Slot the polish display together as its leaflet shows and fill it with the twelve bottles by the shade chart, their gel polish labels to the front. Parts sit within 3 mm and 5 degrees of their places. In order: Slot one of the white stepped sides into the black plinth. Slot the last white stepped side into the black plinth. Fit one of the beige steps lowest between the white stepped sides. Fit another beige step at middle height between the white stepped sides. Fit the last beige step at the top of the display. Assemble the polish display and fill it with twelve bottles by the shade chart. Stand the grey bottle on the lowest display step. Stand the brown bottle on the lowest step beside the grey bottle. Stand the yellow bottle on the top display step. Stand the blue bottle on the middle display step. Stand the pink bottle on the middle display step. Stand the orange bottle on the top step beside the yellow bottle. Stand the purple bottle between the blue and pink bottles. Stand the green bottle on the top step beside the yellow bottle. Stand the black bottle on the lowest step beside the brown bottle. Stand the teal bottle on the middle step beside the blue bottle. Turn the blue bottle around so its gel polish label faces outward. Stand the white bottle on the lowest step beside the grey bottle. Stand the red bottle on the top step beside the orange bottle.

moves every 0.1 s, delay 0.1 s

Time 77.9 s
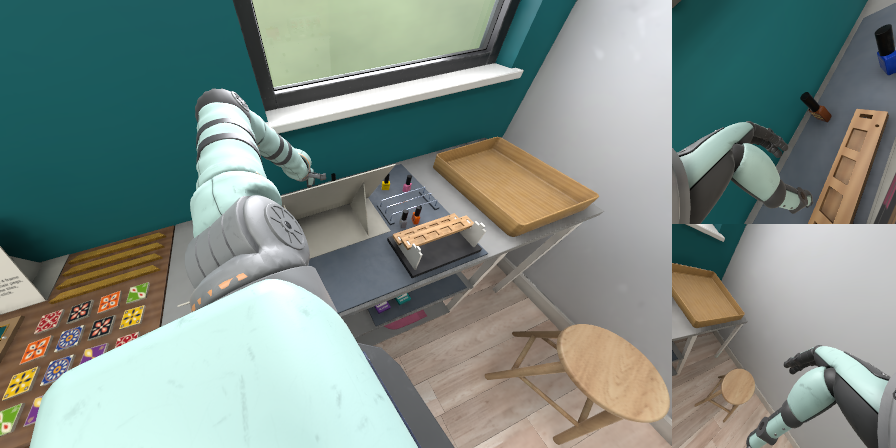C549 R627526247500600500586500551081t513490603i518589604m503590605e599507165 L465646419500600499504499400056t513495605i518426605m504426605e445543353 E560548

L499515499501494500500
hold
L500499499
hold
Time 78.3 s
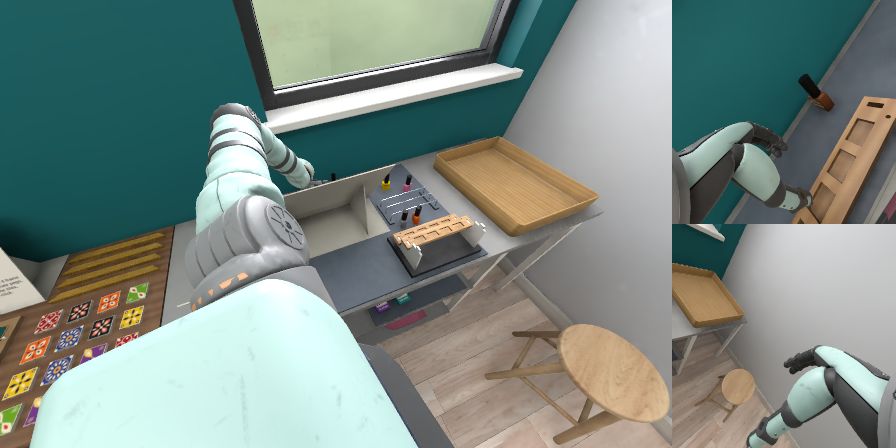C549 R627527247500600500586500551081t513490603i518589604m503590605e598507165 L464652420500600500512500401056t513495605i518426605m504426605e448550355 E560548

hold
hold
hold
L500501498
L499505498
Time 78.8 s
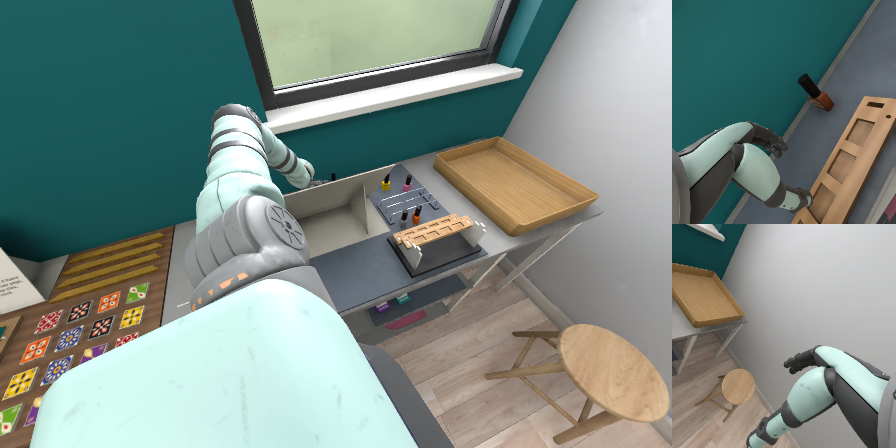C549 R627527247500600500586500551081t513490603i518589604m503590605e598507165 L465653420500600500512500401056t513495605i518426605m504426605e448550355 E560548

L499507498500499500500
L500509498
L500510499
L499510499
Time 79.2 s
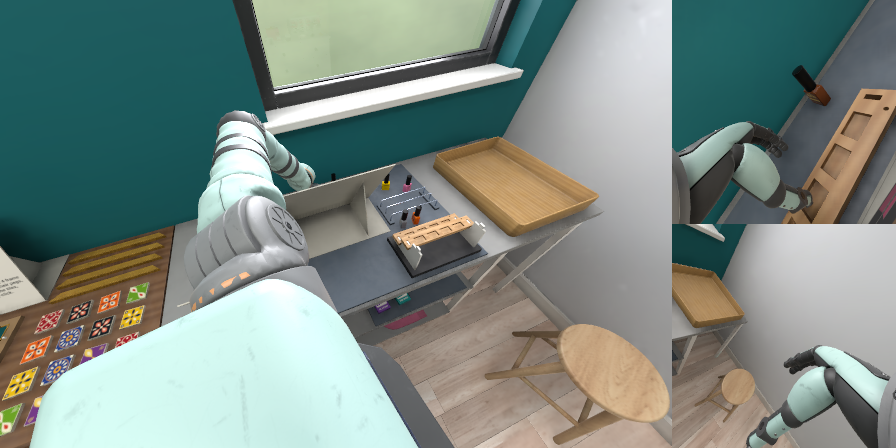C549 R627527247500600500586500551081t513490603i518589604m503590605e598507165 L464657419500600499513499401056t513495605i518426605m504426605e449554355 E560548

L496505500
L492500502
L490498503
L489498502
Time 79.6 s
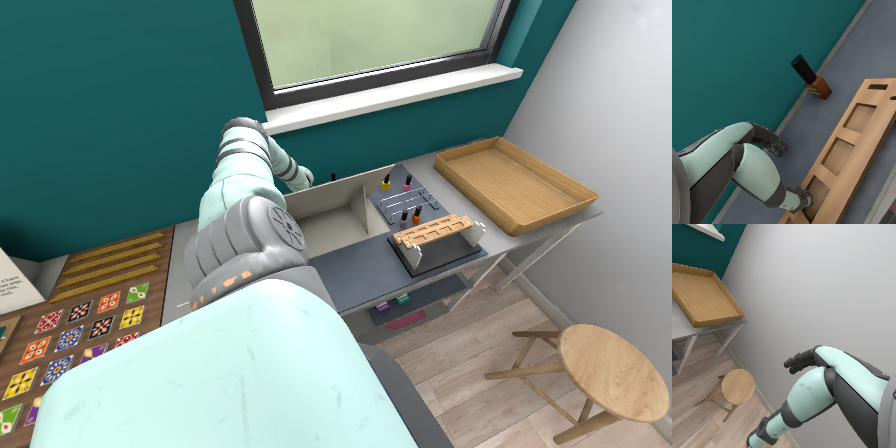C549 R627527247500600500586500551081t513490603i518589604m503590605e598507165 L462660420500600499513499401056t513495604i518426605m504426605e449557355 E560548

L489498502
L490498503t499499500
L490498503
L490498502
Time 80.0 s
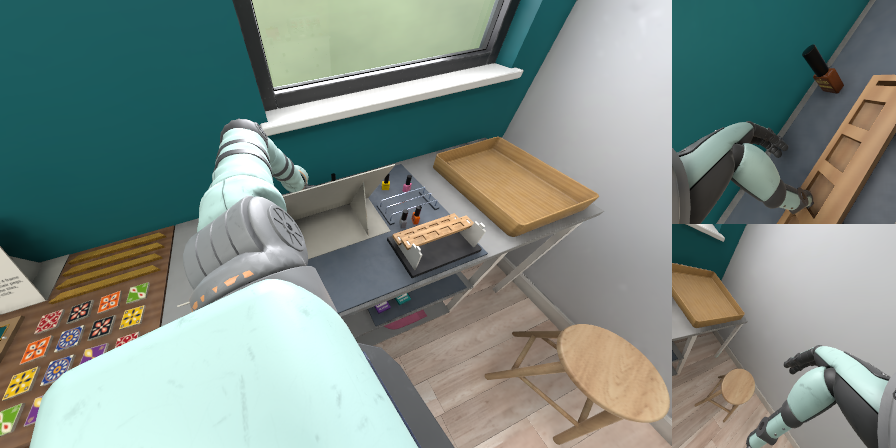C549 R627527247500600500586500551081t513490603i518589604m503590605e598507165 L458659422500600499512499401057t513496604i518426605m504426605e449557355 E560548

L489498502
L489498503
L490498503t499499500
L490498502
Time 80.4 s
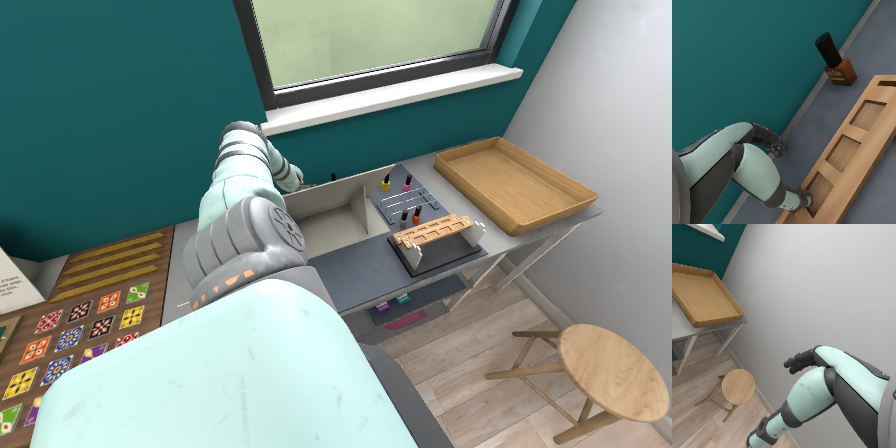C549 R627527247500600500586500551081t513490603i518589604m503590605e598507165 L453659424500600499513499401056t513495604i518426605m504426605e449558355 E560548

L490498502t499499500
L490498503
L490498503
L491498502
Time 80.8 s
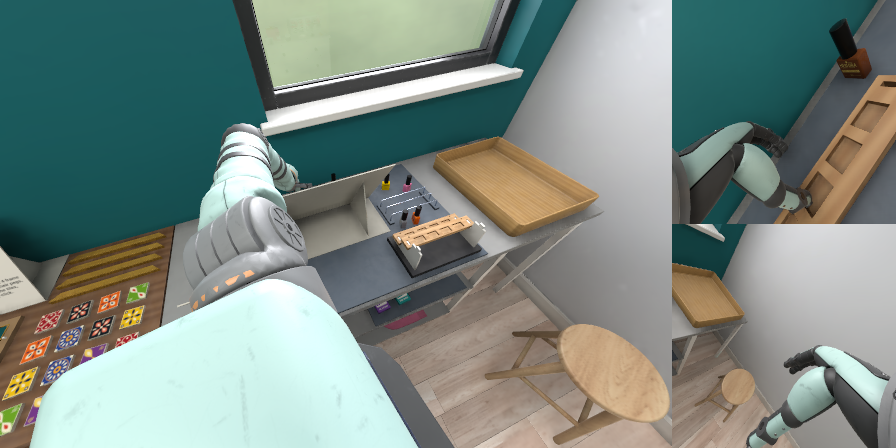C549 R627527247500600500586500551081t513490603i518589604m503590605e598507165 L449659425500600499512499401056t513495604i518426605m504426605e449559355 E560548

L495494500
L500490498
L500486498
L498483499t501500500
